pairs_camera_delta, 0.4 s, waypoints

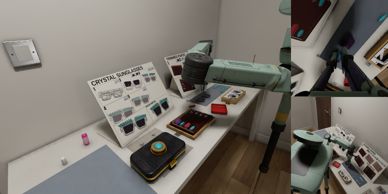R 358 -57 888, 10 91 39, 97 0 -23, 10. Base. Camera 401, -10 -92 -39

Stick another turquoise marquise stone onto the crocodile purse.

position x=-64 y=+56 z=-116 rotation rx=+1.9 ry=+19.5 rz=+8.2 grip=-3 | base forward=+0 left=+0 turn_left=+0.0
